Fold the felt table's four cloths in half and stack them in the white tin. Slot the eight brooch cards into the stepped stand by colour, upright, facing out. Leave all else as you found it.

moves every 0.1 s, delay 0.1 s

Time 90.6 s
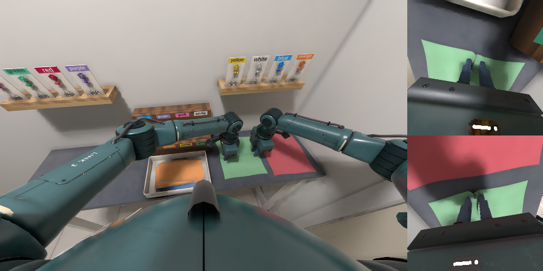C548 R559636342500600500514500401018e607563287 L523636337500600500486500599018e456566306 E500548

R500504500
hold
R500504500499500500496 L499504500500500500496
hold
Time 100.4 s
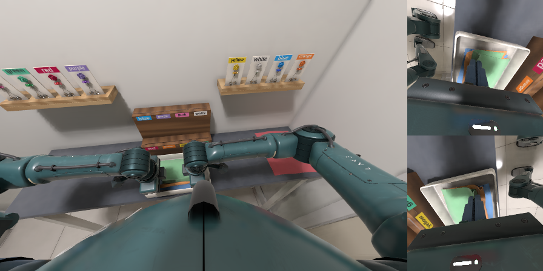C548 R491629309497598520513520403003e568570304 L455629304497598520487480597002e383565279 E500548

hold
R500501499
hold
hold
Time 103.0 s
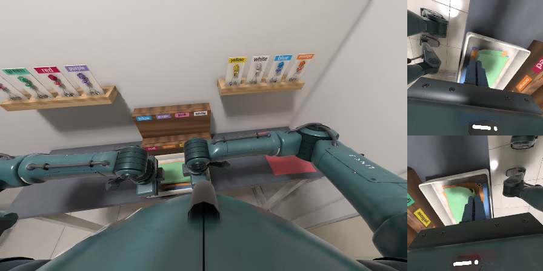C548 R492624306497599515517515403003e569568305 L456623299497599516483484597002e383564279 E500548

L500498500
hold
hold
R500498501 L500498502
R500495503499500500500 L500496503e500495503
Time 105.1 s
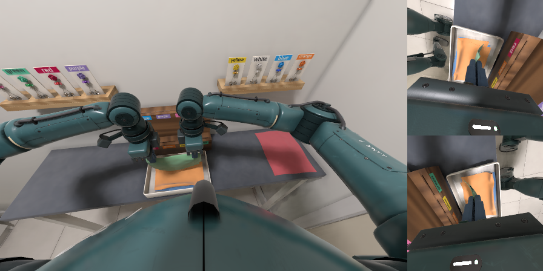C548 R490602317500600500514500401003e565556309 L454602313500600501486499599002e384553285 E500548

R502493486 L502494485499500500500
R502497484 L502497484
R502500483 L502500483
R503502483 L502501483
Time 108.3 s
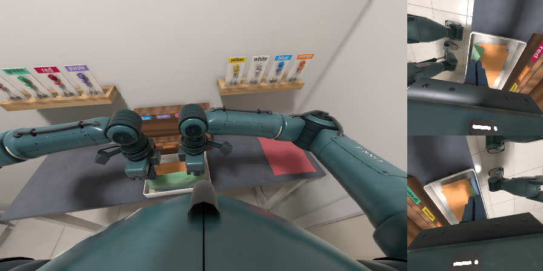C548 R492606302501600493508493401003e567561308 L456608299500600494493506600002e383555284 E500548

L500501500
hold
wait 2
R500499501 L500498499
R500497501 L500495499501499500500
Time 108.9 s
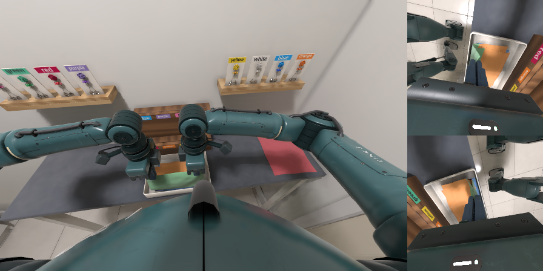C548 R492607302501600493509493401003e567561308 L456608299500600493491507599002e383555284 E500548

R500495501501499500500 L500492500
R500493501502499500500 L500489501502499500500
R499491502503499500500 L500487500502499500500
R499491502503499501500 L500486500502499500500
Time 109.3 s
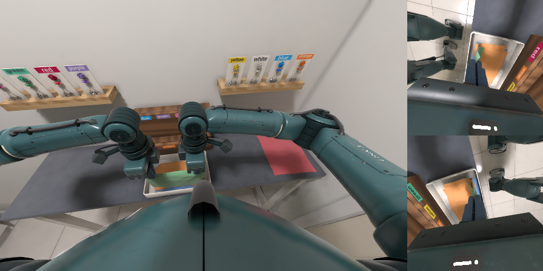C548 R492605303501600495510495401003e566560308 L456605299500600495490505599002e383554284 E500548

R499491503502499501500 L499485501503499500500
R500492506502499500500 L499486503503498500500
R499493509502499500500 L499490507
R498495512501499500500 L499494512
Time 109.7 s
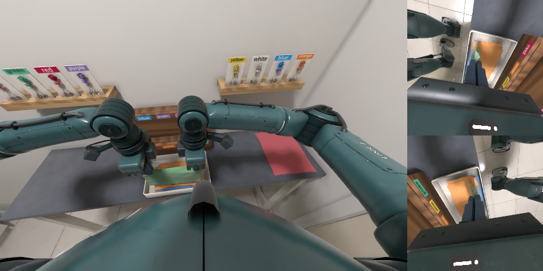C548 R492601305500600499511499401003e566558309 L456598300501600499488501599002e382551284 E500548

R498498514 L498497514
R498500515 L498499515
R498500515 L498500515
R498500515 L498500515
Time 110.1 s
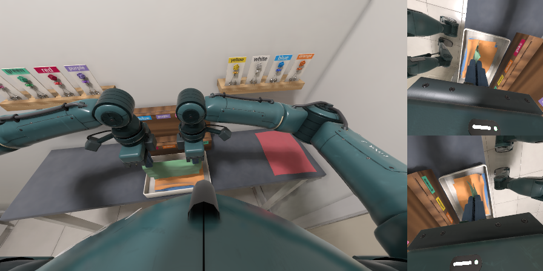C548 R491599310500600499512499401003e565556309 L455597306501600499487501599002e383550285 E500548

R498500515e497493502 L498500515501500500500
R498501515e497493502 L498500515
R498501515e497497501 L498500515
R498500515 L498500515
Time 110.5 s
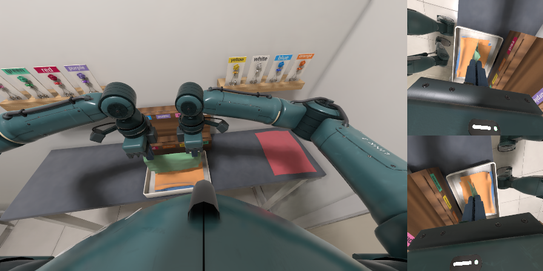C548 R490599317500600500512500401003e565554310 L454597312501600500487500599002e384550286 E500548

R498500515 L498500515
R498500515 L498499515
R498501514 L498499515
R498501514 L497501515
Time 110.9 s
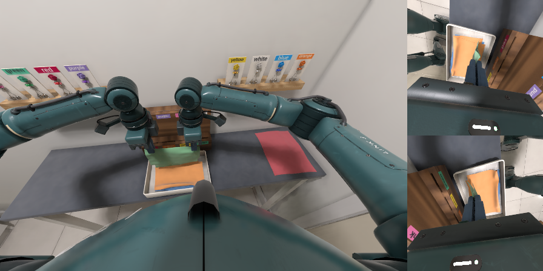C548 R489600324500600500512499401003e563553310 L453597319501600500488500599002e385550288 E500548

R499505512 L498504512
R499509509500501500500 L499507510500501500500
R499511508 L499509509
R499510509 L498511509
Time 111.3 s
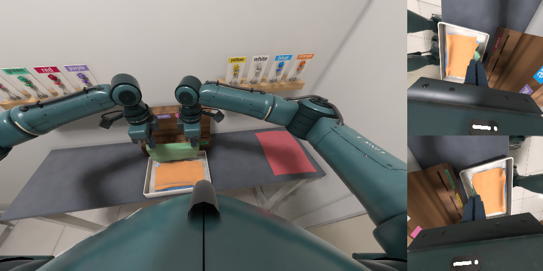C548 R488602329500600500512500401003e561554310 L452598324501600500488500599002e386551289 E500548

R499510508 L499512507
R499510506501499500500 L499513505500499500500
R500510504 L499512503
R500509502500499500500 L500511501500499500500
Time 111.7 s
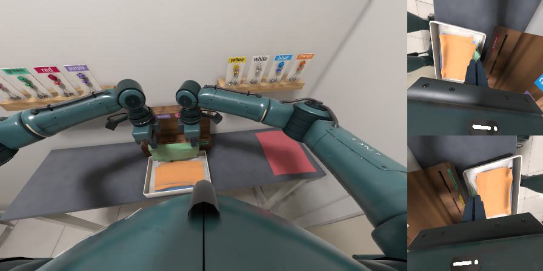C548 R488606332500600500512500401003e560555310 L452604328500600500488500599002e387553289 E500548

R500508501 L500509500
R500505501500499500500 L500506500500499500500
R500502500
hold
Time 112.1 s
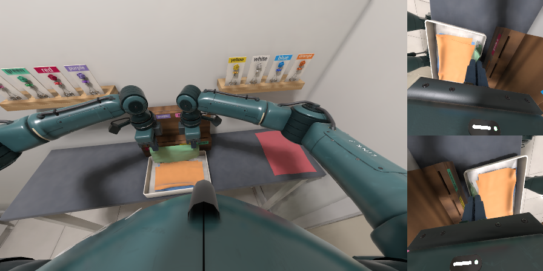C548 R488610333500600500514500401003e560557310 L452608328500600500486500599002e387555289 E500548

hold
L500500500
hold
hold
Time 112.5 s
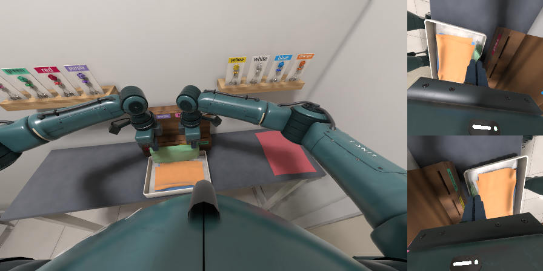C548 R488610333500600500514500401003e560557310 L452608328501600500486500599002e387555289 E500548

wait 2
R500502500 L500502498
R500503499 L501503497501499501500
R501504497501499500500 L501505496502499501500
R501506496502498501500 L501507495502499500500
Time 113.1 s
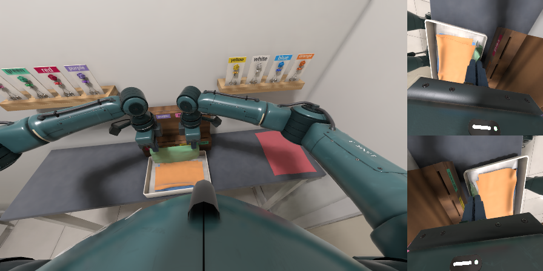C548 R488610333500600500514500401003e560557309 L452608327500600500486500599002e387555289 E500548

R501507495503498501500 L501508493502498500500
R500507493503499500500 L501509492502498501500e497500497
R501508492502499500500 L501509491503499501500
R502508492502499500500 L501508492503500500500
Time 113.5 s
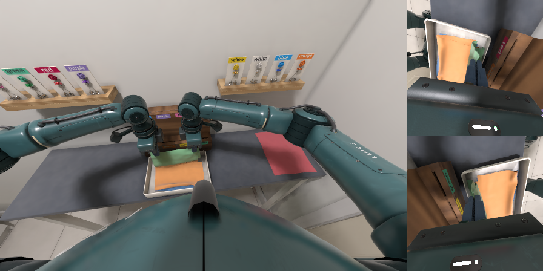C548 R488613330499600504516504401003e562559309 L452612324499600504483496599002e386556287 E500548

R501507492503500501500 L501509491502500500500
R501507491503500501500 L502509491502500500500
R501508491 L502508491503500501500
R501508492502500500500 L501508491
